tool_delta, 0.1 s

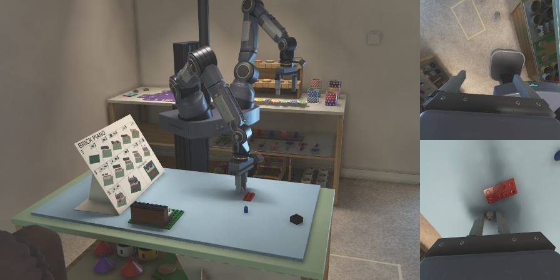R 105 687 1487, 0 100 0, -60 0 -80, 28. L 363 402 1987, 0 100 0, -76 0 -65, 110. Base. Camera 719, -1 31 95, 100 3 0

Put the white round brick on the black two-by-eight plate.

R500500500500500500479 L500500500
